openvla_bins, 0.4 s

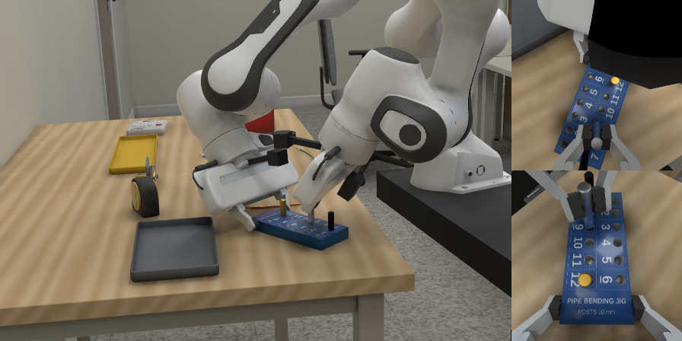R 22 79 1310, 49 84 -23, -71 23 -67, 70. L 92 52 1241, -41 79 45, 42 -27 87, 9. Camera 454, -5 -96 -28

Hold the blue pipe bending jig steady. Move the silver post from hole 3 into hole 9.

128 128 128 128 128 128 191 129 134 130 128 128 128 0
